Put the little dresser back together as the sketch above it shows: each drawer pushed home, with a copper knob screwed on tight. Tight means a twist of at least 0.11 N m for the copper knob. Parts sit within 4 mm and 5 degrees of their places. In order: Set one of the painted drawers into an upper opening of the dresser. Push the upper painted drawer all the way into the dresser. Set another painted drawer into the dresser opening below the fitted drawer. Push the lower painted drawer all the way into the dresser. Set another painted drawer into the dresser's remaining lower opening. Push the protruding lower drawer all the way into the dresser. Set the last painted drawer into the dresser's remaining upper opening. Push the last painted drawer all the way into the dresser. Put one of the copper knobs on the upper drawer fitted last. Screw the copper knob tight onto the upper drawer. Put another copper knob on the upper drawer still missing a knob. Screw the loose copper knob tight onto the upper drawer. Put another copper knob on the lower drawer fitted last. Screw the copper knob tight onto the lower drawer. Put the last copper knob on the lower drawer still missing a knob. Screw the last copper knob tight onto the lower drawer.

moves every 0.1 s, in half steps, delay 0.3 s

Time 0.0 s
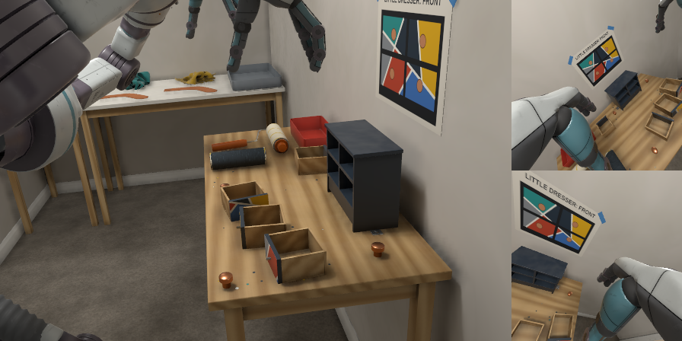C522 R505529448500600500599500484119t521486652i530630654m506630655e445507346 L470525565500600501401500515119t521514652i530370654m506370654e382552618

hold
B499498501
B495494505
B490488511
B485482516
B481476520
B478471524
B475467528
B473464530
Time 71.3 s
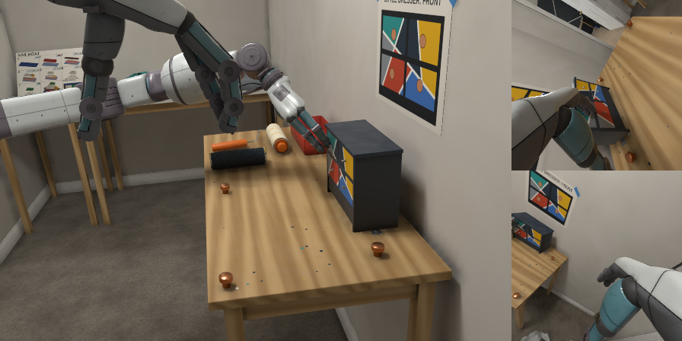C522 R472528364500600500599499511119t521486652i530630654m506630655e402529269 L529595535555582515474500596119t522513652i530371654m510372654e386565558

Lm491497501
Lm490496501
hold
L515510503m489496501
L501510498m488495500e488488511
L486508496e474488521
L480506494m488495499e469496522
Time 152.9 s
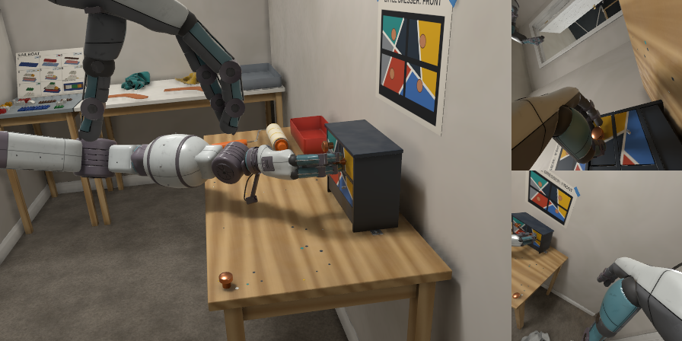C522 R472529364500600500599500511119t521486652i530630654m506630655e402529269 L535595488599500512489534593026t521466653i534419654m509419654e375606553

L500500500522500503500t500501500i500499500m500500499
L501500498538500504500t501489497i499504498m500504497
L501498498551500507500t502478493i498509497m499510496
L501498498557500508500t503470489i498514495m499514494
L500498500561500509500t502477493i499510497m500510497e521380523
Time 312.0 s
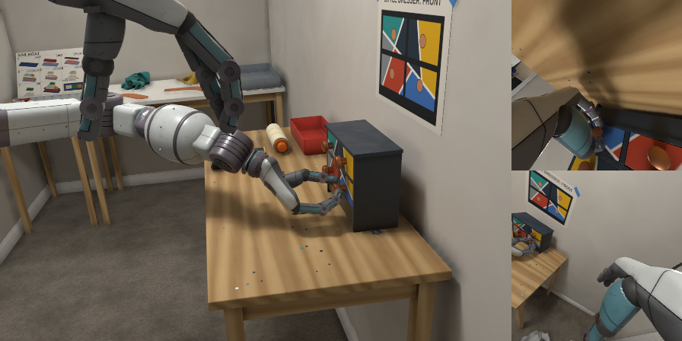C522 R472528364500600500599500511119t521486652i530630654m506630655e402529269 L536611488599499511492423564016t523461653i534424655m508425654e387572556

L506500499601498513500
L506502499602498512500e571456420
L506502499602496512500t500483495
L504502501602496512500
L504502501601498511500e559476414
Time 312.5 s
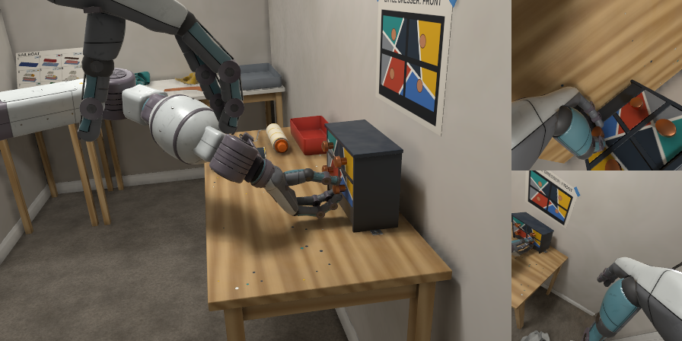C522 R472528364500600500599500511119t521486652i530630654m506630655e402529269 L536611487599500510502402479016t522461653i534424655m508424654e402558543

L506502502601498511500
L506502502601498511500e541506429
L506502502593498511500
L505502503561498506500
L503502502525498502500
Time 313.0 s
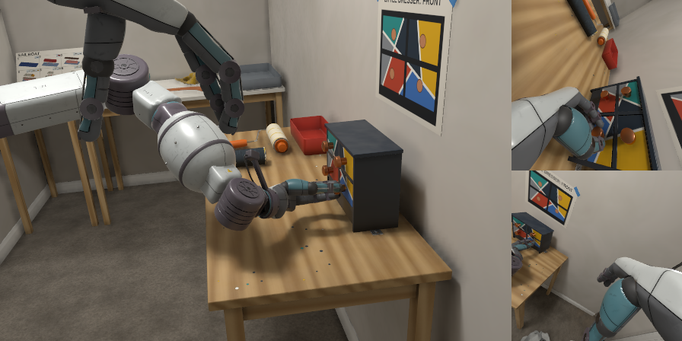C522 R472528364500600500599500511119t521486652i530630654m506630655e402529269 L536612487600500510509456411016t521461653i534424654m508424654e416549524

hold
hold
Lt501491498i499505499m500503499
L505502503497500498500t500499500i500501500m500501500
L503502502492500497500t500501500i500499500m500499500
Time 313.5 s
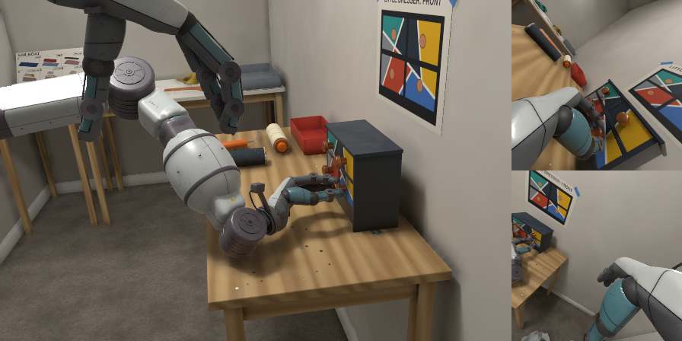C522 R472528364500600500599500511119t521486652i530630654m506630655e402529269 L536612487599500511511500401016t521461653i534425654m508424654e421550515

L503500502482500498500
L503500499448500495500t500500499i500498500m500498500
L500500500414500489500t500500499m500498500
L497498501396500487500t500504500i500495500m500495500
L496496502393502488500t501505500i499494499m500495500
L497496501393502488500i499495500m500497501
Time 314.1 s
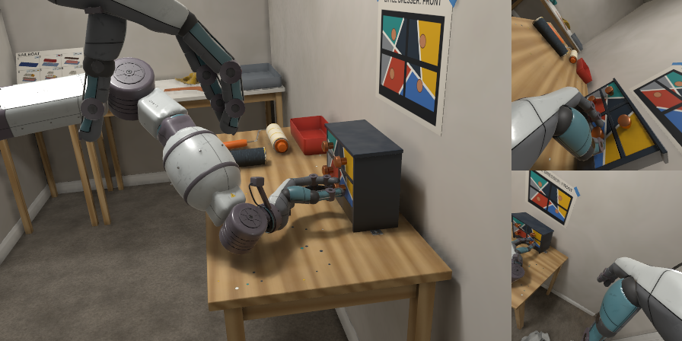C522 R472529364500600500599500511119t521486652i530630654m506630655e402529269 L536612487599500511511482402020t520463653i534423655m509422654e419552519

L499498502393502488500t501501500i500498500e438530581
L499500502392502487500
L499500502392504487500i500501500
L498500503393504488500e429544568
L498500503393504488500
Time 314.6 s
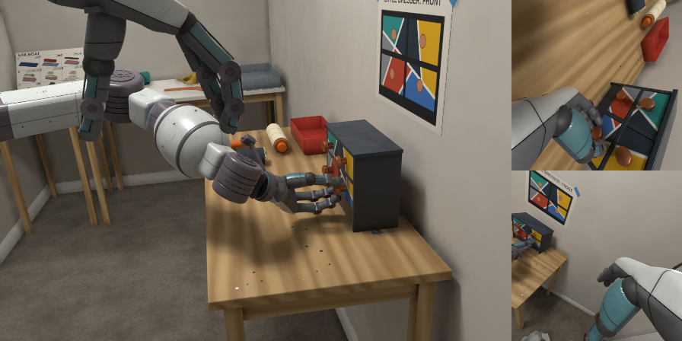C522 R472529364500600501599500511119t521486652i530630654m506630655e402529269 L536611487599499513505409458030t521468653i533416655m509417655e406559539

L499500502393504485500
L499502502393504485500
L499504502393504485500m501499500
L498504503400504485500
L498504503436502489500
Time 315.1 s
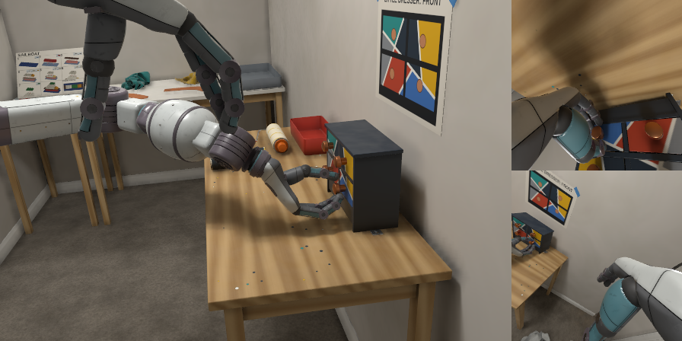C522 R472528364500600501599500511119t521486652i530630654m506630655e402529269 L536611488599500513493414551029t521467653i534417655m509418655e389572554

L497502501474502495500
L499500497
hold
Lt500499500i500501500m500502500
Lt500496500i500505500m500506500
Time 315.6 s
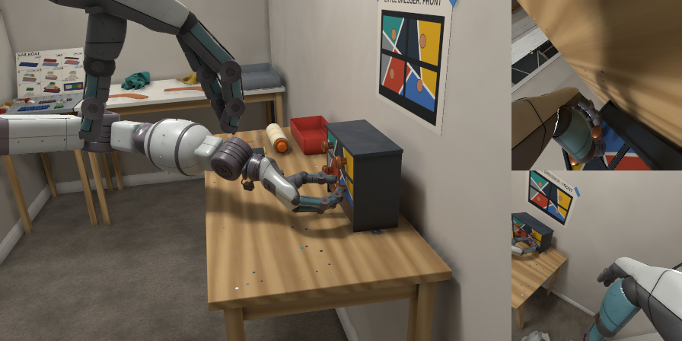C522 R472529364500600500599500511119t521486652i530630654m506630655e402529269 L535611489599501513488466593030t521467653i533417655m509417655e379587558

hold
Lt500496500i500505500m500506500
L500500500503500499500t500496500i500504500
Lt500499500i500499500m500501499
L500500500504500501500t501490497i499505498m499506497
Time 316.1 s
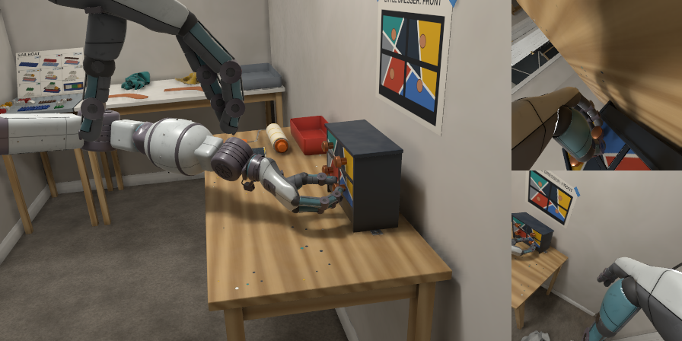C522 R472529364500600500599500511119t521486652i530630654m506630655e402529269 L535611488599500512489466593023t521464653i534421655m509421655e380586558

L502500501521500501500t502478493i498511496m499511495
L503500499542500506500t503471489i498516495m499515494
L501500498568500509500t503471489m499514494
L501500498591500511500t503471489i498516495m499514494
L501500498601498513500
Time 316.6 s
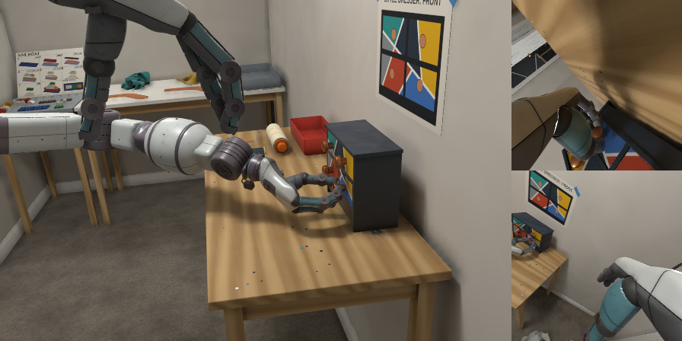C522 R472529364500600500599500511119t521486652i530630654m506630655e402529269 L535611488599499512489460591017t522461653i533423654m509424654e380585558

L504500498603498515500t502473490i497515495
L504500498603498515500t502475491i497514495m499512495
L503500499601498513500t502477492i498512496m499511495e566444443
L503500499601496513500t502478493m499510496
L501500498602496512500t502479493i498511496
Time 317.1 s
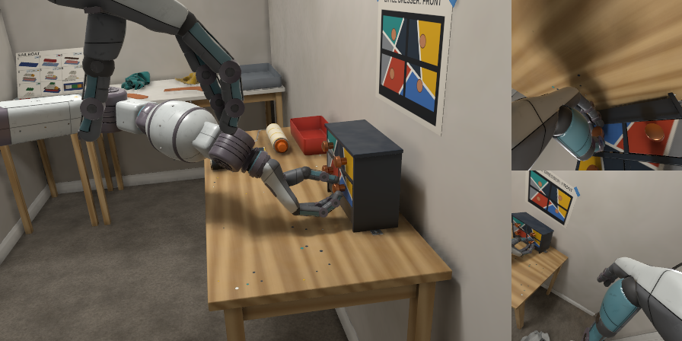C522 R472528364500600500599500511119t521486652i530630654m506630655e402529269 L536611488599499511495407536015t522461652i534424654m509425654e391569553

L501500498602496512500t502480493e567462422
L504500498602498512500t502480494
L504500498604498513500
L503500499603498510500t502478493i498512496e554476418
L501500498603498510500
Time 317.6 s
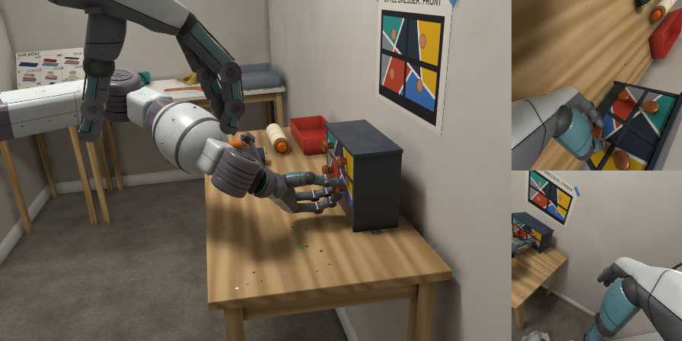C522 R472529364500600500599500511119t521486652i530630654m506630655e402529269 L536611488599500510505415448016t521461652i533424654m508425654e407557538

L501500498596498510500
L502502497561496506500
L503500499523498501500
hold
hold
